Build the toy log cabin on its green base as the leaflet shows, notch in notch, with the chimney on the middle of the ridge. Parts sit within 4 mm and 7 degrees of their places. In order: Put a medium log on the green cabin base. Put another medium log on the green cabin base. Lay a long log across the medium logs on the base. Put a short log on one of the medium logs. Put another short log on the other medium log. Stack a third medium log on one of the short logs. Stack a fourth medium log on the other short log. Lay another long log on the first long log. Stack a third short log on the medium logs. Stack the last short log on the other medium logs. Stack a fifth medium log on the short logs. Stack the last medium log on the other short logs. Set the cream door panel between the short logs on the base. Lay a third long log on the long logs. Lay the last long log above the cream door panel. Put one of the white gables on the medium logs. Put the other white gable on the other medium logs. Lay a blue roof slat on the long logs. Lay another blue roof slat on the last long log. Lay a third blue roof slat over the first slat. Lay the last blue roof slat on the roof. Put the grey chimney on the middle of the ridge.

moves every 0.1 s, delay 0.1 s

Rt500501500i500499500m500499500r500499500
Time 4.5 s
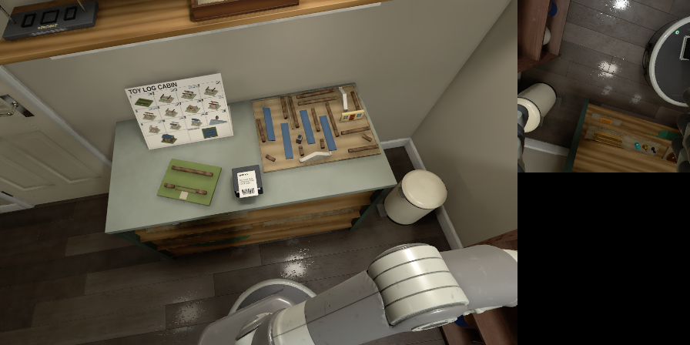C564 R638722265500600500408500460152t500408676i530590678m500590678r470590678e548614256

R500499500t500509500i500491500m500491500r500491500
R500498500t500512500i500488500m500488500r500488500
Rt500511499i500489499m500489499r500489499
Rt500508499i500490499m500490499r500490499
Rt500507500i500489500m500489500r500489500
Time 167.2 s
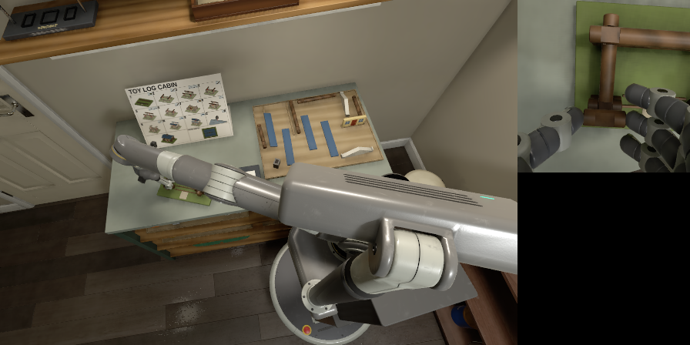C564 R378760374503599510598499478043t500467676i530530678m500533678r470530678e464674326

R501513501
R501515501499500501500
R501510501
R501504500
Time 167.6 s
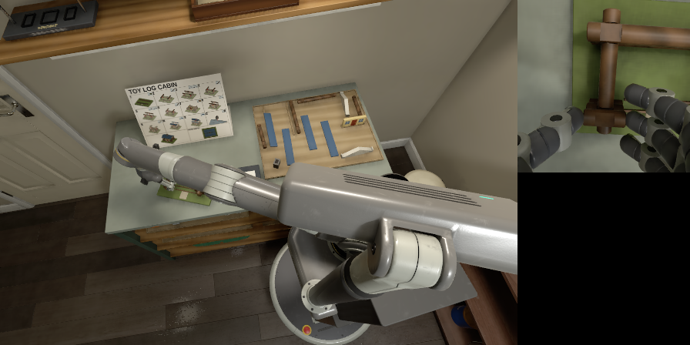C564 R378765374502600509598500478043t500467676i530529678m500533678r470530678e464675326

Ri500501500
hold
hold
Rt500501500m500497500
Rm500499500
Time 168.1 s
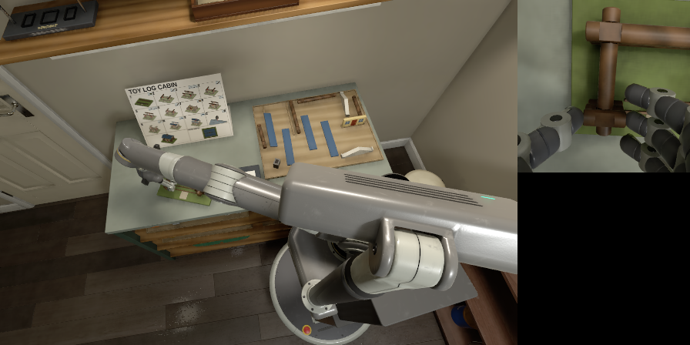C564 R379766374502600509598500478044t500467676i530530678m500534679r470530678e464675326

Rt500499500m500501500r500501500
Rt500497500i500502500m500502500r500503500
Rt500496500i500504500m500504500r500504500
Rt500495500i500506500m500505500r500505500
Rt500494500i500507500r500506500
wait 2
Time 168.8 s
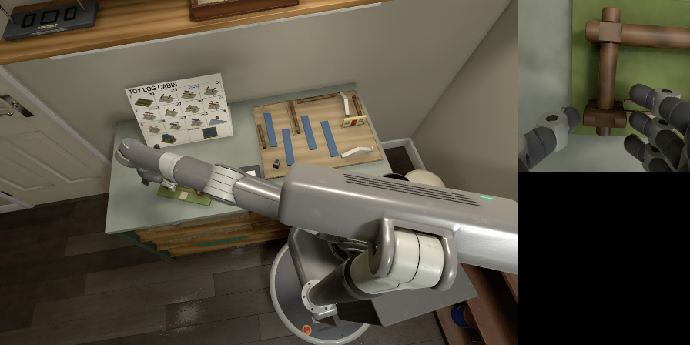C564 R379766374502600509598500478053t500462676i530535678m500538679r470535678e464675326

hold
hold
hold
R503486503t500495499i500505500m500504499r500505500
R508475508500502500500t500487500i500513501m500513500r500514501
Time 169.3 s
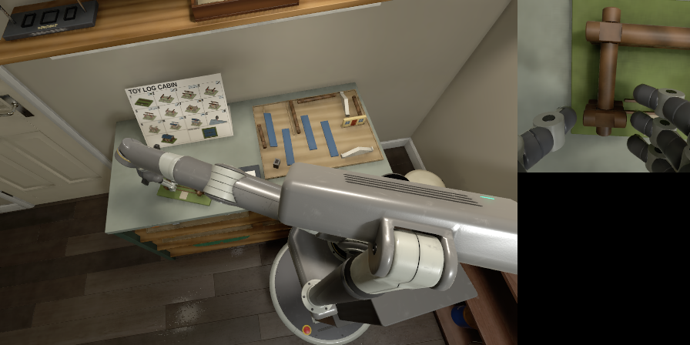C564 R379765374502600509598500478057t500459676i530538678m500539679r470538678e464675326

R523477522499506500500t500479500i500521501m500521500r500521501
R538488536498510500500t500475500i500526500m500525500r500526500
R545495543497514501500t500472499i500525499m500527499r500527499
R548498541497516501500t500471499i500522499m500525499r500525499
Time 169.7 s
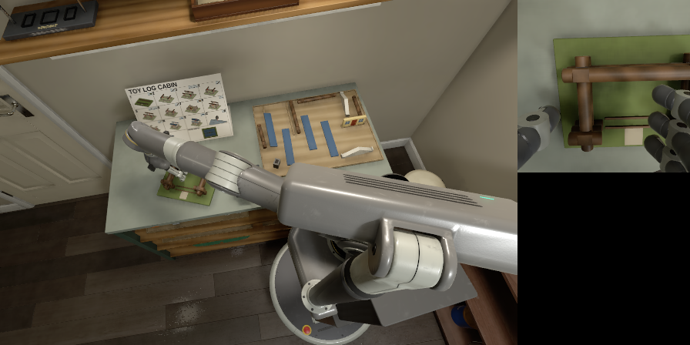C564 R390757386502600507594500467102t500437676i530562679m500562679r470563679e468663329

R550499538497516501500t500477500i500520500m500521500r500521500
R552500535497517501500t500488501r500512500e521476518
R555500532498519501500t500495500i500508500m500505500e522476517
R556499529498519501500t500496500
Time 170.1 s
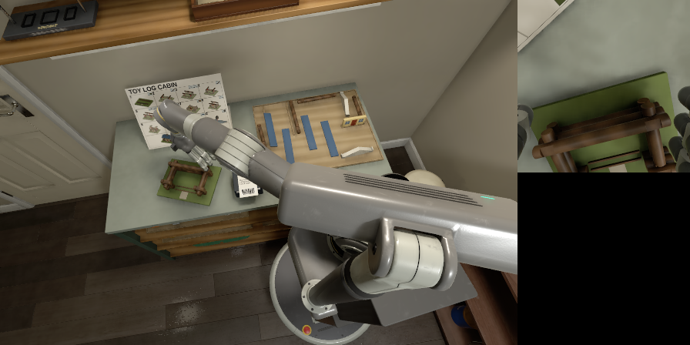C564 R413757403501600502582500443152t500413677i530586679m500587678r470587678e477652338

R557499526497519502500t500497499
R558499525497519502500
R559500524498519502500
R558500523498519502500
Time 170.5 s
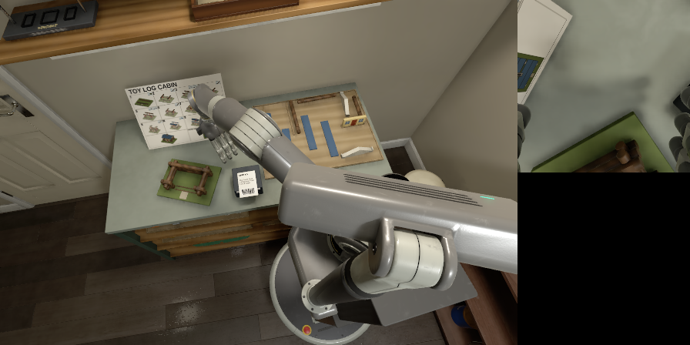C564 R438757416498600499562500421152t500410676i530588678m500587678r470587678e487642344

R558500524498518502500
R558500524498517502500
R558503523499516502500
R555505522499514502500
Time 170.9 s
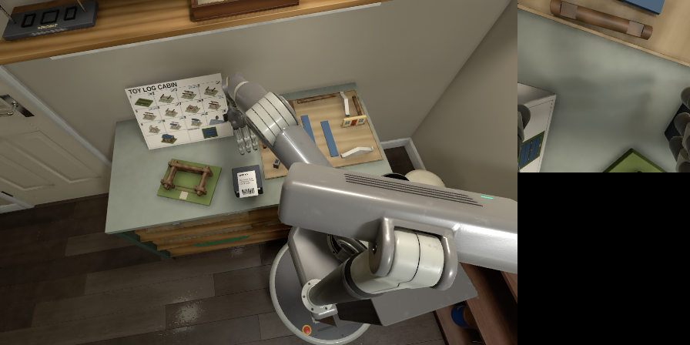C564 R464757427493600497537500407152t500410676i530588678m500587678r470587678e497636350

R547510518499511502500
R537515515500508501500
R521519509500504500500
R508519503500502500500e503508510
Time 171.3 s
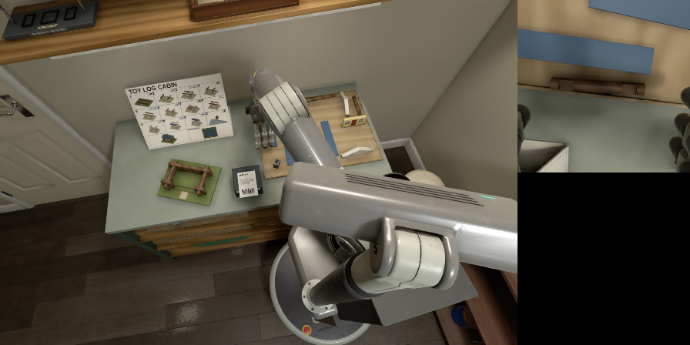C564 R483763435490599497523500403152t500410676i530588678m500587678r470587678e505636357

R501512501
hold
hold
hold
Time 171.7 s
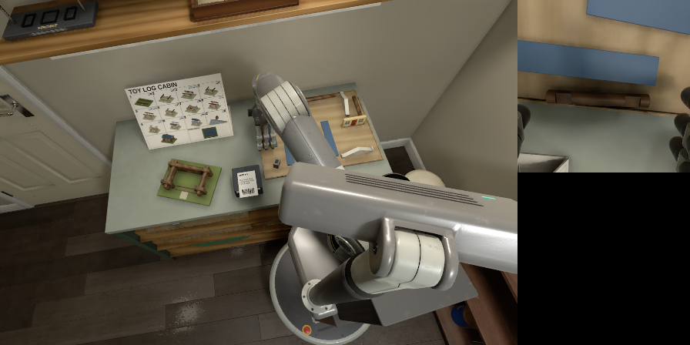C564 R484767435490599498522500402152t500410676i530588678m500587678r470587678e506638360

R499510500
R499520501500499500500
R499523501
R500519500
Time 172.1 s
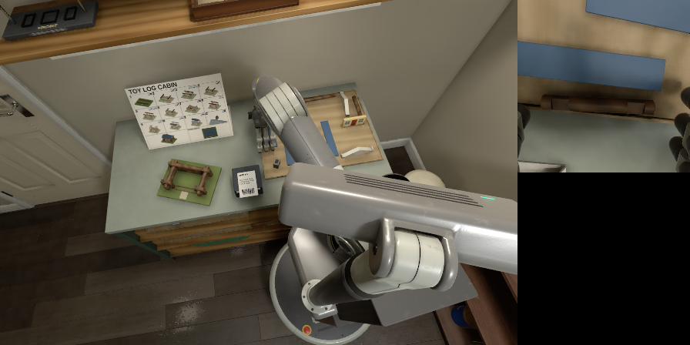C564 R483773435490599497523500403152t500410676i530588678m500587678r470587678e505641361

R500511499
hold
hold
Rt500504500i500497500m500496500r500496500
Rt500512500i500489500m500488500r500489500
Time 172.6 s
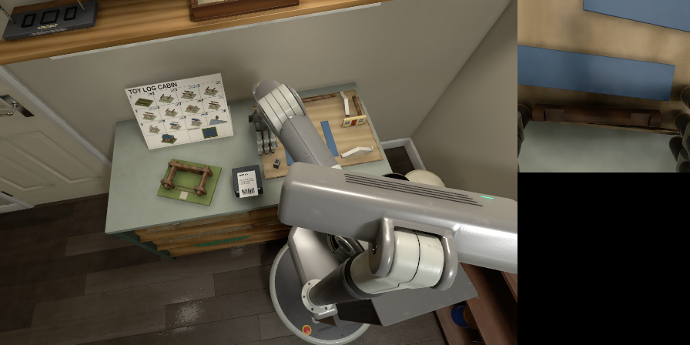C564 R483777435490599497523500403152t500410676i530588678m500587678r470587678e504644363

Rt500512500i500489500r500489500
Rt500504501i500501500m500501500r500501500
Rt500503501i500501500m500501500r500501500
Rt500509502i500497501m500496501r500497501
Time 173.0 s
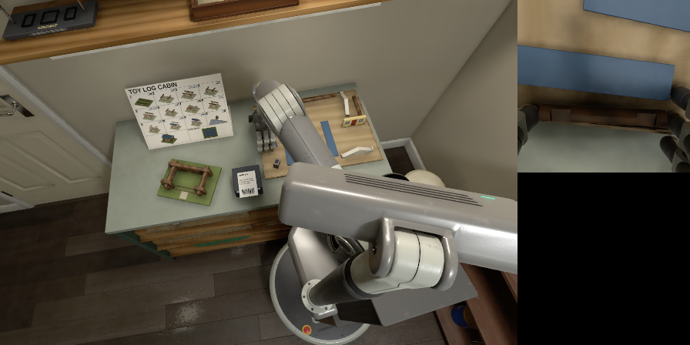C564 R483777435490599498523500403135t500420676i530579679m500578678r470578679e504644363

Rt500514502i500492501m500491501r500491501
Rt500497498i500499499m500501499r500499499
Ri500499499m500501500r500499499
Rt500499500i500502500m500497501r500502500
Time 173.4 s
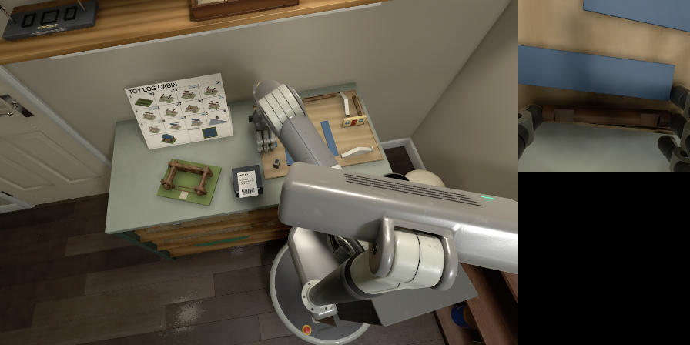C564 R483777435490599498523500403132t500425677i530576679m500580678r470574679e504644363

Rt500509502i500497501m500494502r500497501
Rt500516502i500494501m500490501r500494501
Rt500515502r500493501
Ri500495501m500489502
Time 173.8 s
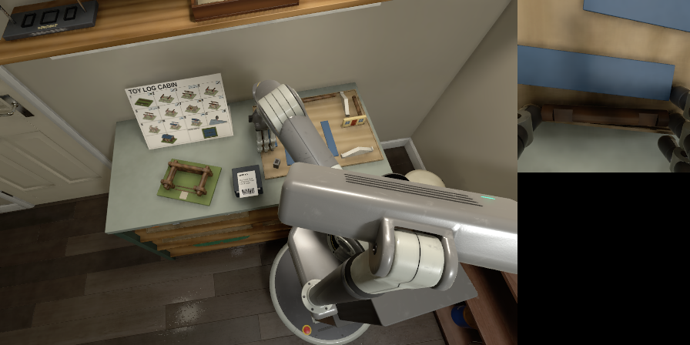C564 R483777435490599498523500403132t500424677i530574679m500579678r470573679e504644363

Rt500510501i500497500m500485503r500497500
Rt500508501i500498500m500487503
Rt500506500i500500499m500489502r500500499
Rt500503500i500502499m500490502r500503499
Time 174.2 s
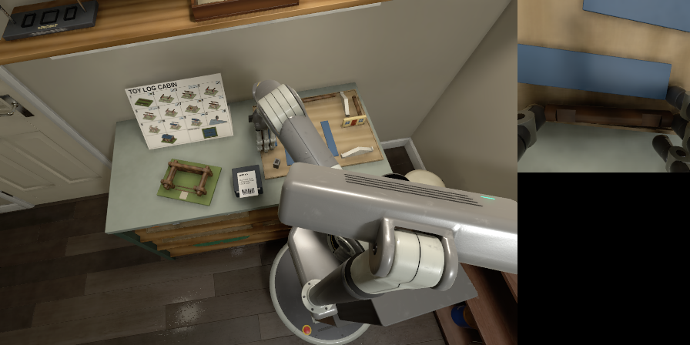C564 R483777435490599497523500403131t500427677i530571679m500581677r470568680e504644363

Rt500501500m500491502
R500497500t500499500i500503500m500493502r500504500
R500485500500498500500t500499500i500503500r500504500
R498470498500495500500
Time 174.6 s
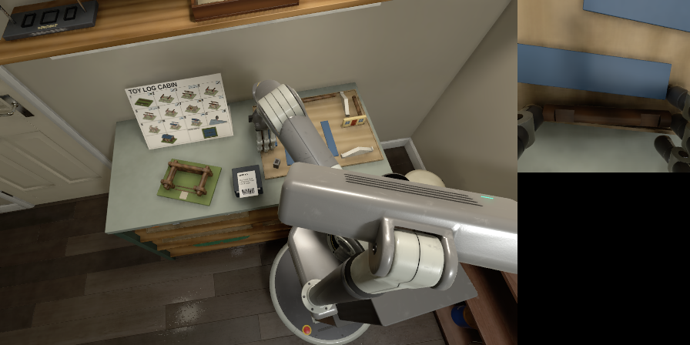C564 R483776435490599497523500403132t500424676i530573679m500580677r470571679e504643363

R490460492500484500500m500496501
R482457485500471500500t500501500
R475466479499466500500t500502501m500495501
R472478475499464500500t500504501i500499500m500494501r500499500
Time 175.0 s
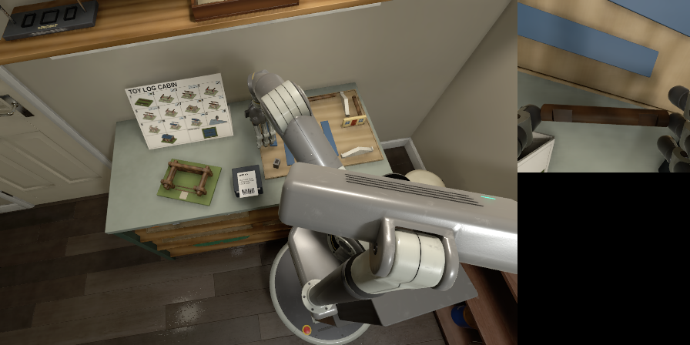C564 R479760432490599496546501411133t500422676i530575679m500579678r470573679e507634357

R469488473499464500500t500506501i500498500r500498500
R469492473500465499500t500508501m500494501
R470496474500465499500t500507501
R471498475499464500500e497500497
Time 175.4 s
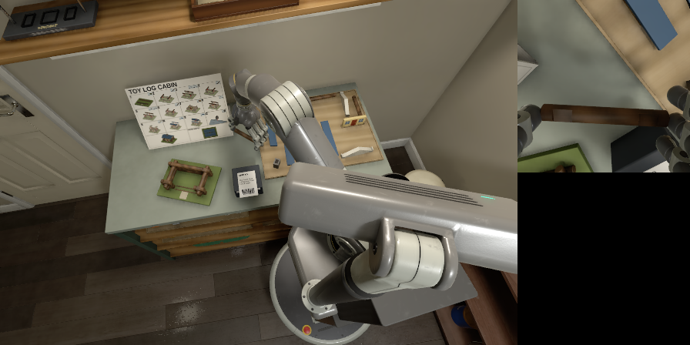C564 R468754421494599492582500443132t500423676i530574679m500578678r470572679e506630351

R472499476499465500500t500504500
R473500477499466500500t500502500i500501500m500494501
R471500475499465500500r500501500
R471500475500465501500t500501500m500495501
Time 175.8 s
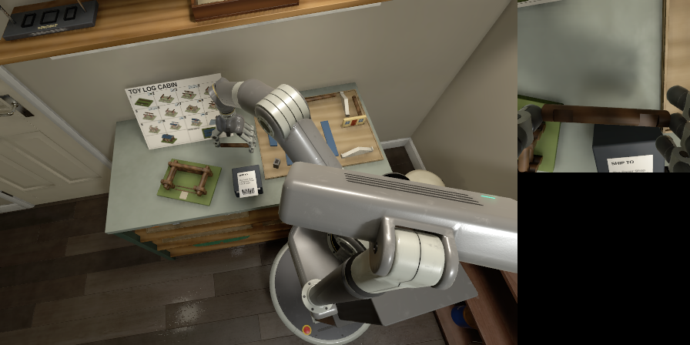C564 R455753410500599490600500496132t500424676i530573679m500579678r470572679e503630350

R472500475500465501500r500502499
R472500474500465500500i500501500m500496501
R469500473500465500500t500501501i500502500
R468500472500466500500r500501500
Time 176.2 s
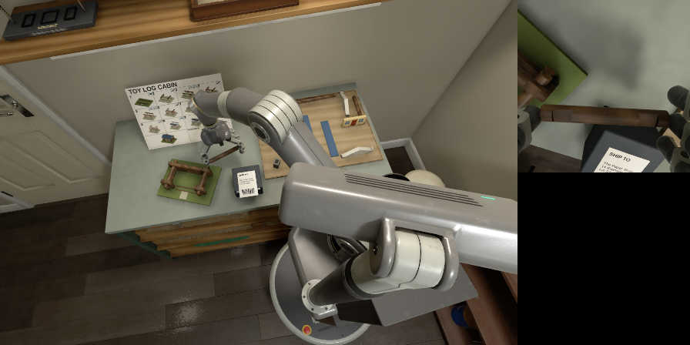C564 R443753398505599491587500549133t500423676i530574679m500579678r470573678e499631346

R467500470500466500500
R466501470500467500500t500503501
R467502470500471500500t500505501i500498500m500495501r500498501
R471504473500477500500t500507501
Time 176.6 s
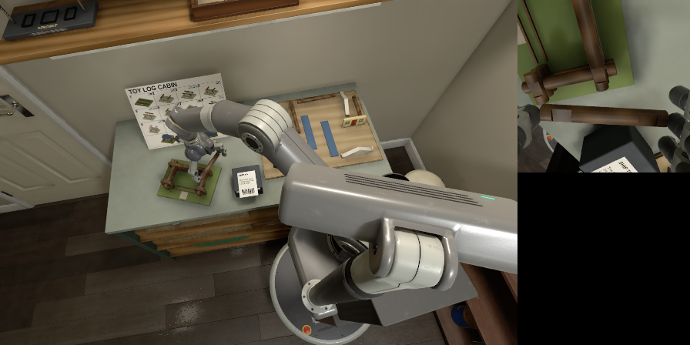C564 R427753384510599496543499590133t500422676i530576679m500578678r470574678e493634342

R482509484500487500500t500507501i500497500m500494501r500497500
R492514493r500498500
R498510499i500499500m500493502
R500503500t500504500m500494501r500501500
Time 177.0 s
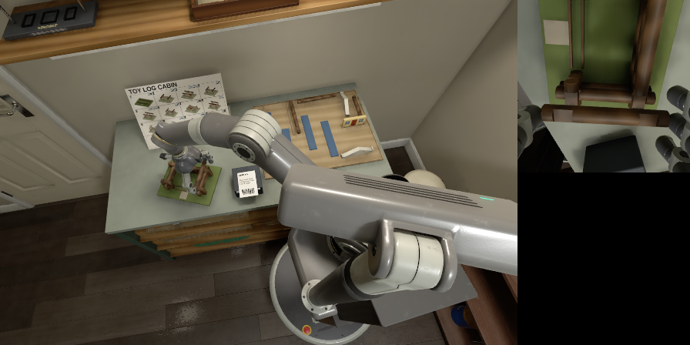C564 R418756376511599498522499598132t500424676i530573679m500579677r470572679e487638340

R501500500500500501500t500502500i500501500
Rt500501500i500502500m500495501r500502500
hold
R500501500t500501500m500496501
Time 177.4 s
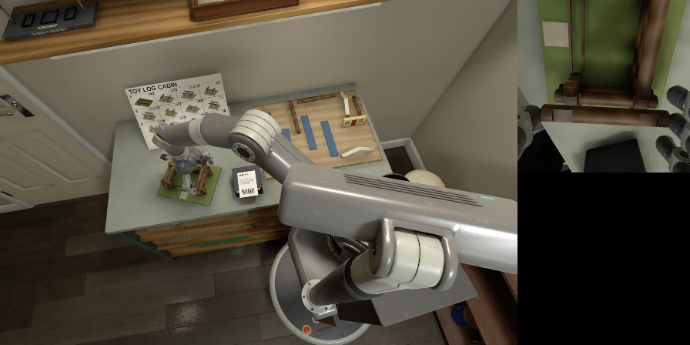C564 R418758376510599498522500598132t500423676i530574679m500579677r470572679e487639340

R501508500r500502499
R502514501i500501500
R501513501t500501501m500497501
R500508500
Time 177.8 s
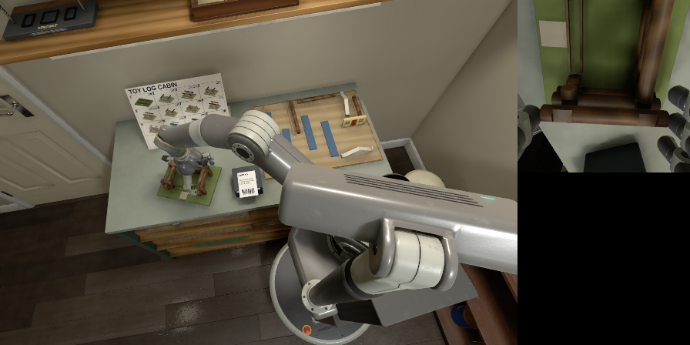C564 R418761375510599498522500598133t500422675i530575679m500579677r470574678e487640341

Rt500502501m500496501
Rt500504501i500499500r500499501
Rt500505501m500495501r500498501
Rt500506501i500498500m500494501
Rt500504501i500499500m500496501
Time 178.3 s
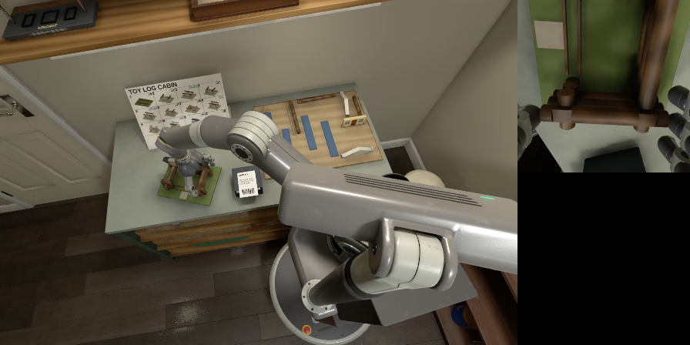C564 R418763376510599498522500598132t500423676i530574679m500578678r470573679e486641341

Rt500501500i500501500m500499500r500501500
Rt500499500i500502500m500501500r500502500
Rt500497500i500503500m500502500r500504500
Rt500496500i500504500m500503500r500505499
Rt500495500i500505500m500504500r500505499
Rt500494500i500506500r500507500
Rm500502501r500506500
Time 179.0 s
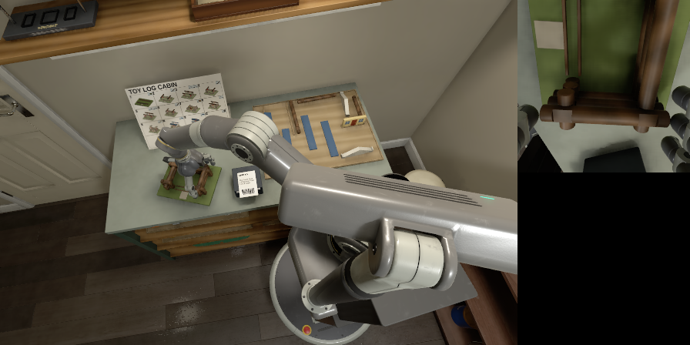C564 R418764376510599498522500598142t500418676i530580679m500583677r470579678e486641341

hold
Ri500501500
Rm500499500
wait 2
R505487503t500509500i500493500m500492500r500492500
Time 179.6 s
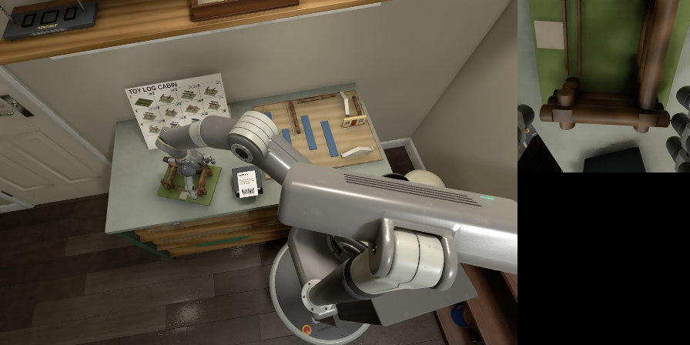C564 R418764376510599498522500598146t500414676i530584679m500584678r470584678e486641341

R513476508499501500500t500512500i500489500m500488500r500488500
R530478518499504501500t500511500i500490499m500488500r500489500
R546488528500507501500t500507500i500490499m500488500r500489500e530478512
R554495532500509501500t500505500i500489500m500488500r500489500
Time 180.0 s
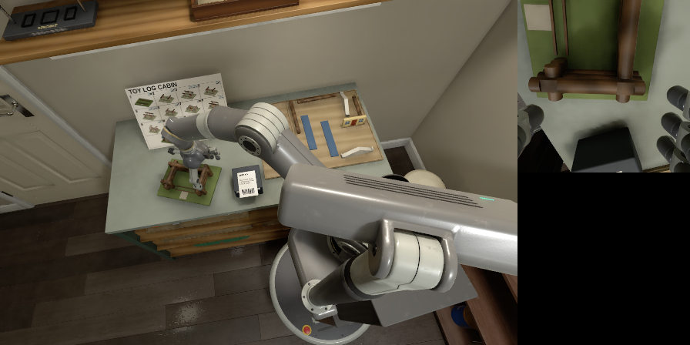C564 R428756382509600497526500597123t500425676i530572678m500571678r470572678e492635342

R555497533499510501500t500505500i500488500m500488500r500489500
R555499533499511500500t500507500i500488500m500488500r500489500
R555500533500512500500t500508500i500488500m500488500r500488500
R555500533500512501500t500509500i500488500m500488500r500488500
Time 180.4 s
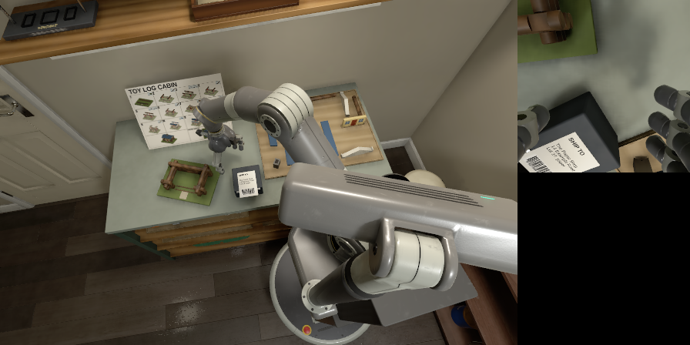C564 R452755397507600496541501591102t500431676i530558678m500557678r470558678e505627348

R555499532500512501500t500510500i500488500m500488500r500488500
R555499533500512501500t500510500i500488500m500488500r500488500
R554500533500513501500t500511500i500488500m500488500r500488500
R554500533500514501500t500510500i500488500m500488500r500488500
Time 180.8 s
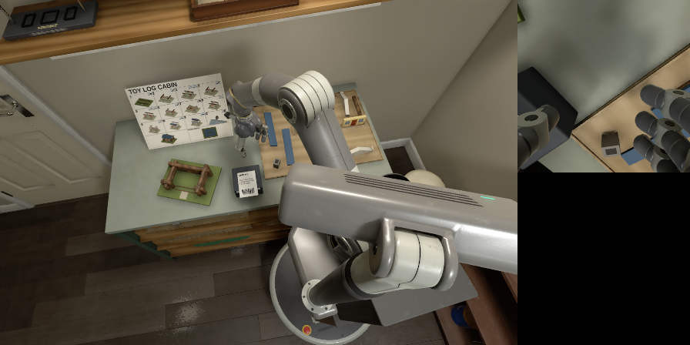C564 R476755412504600495558502582077t500441676i530544678m500542678r470544678e517624353

R555500533500514501500t500510500i500488500m500488500r500488500
R555500533500514501500t500511500i500488500m500489500r500488500
R555500532500514501500t500512500i500495500m500495500r500494500
R555500532501514500500t500512500i500495500m500496500r500494500
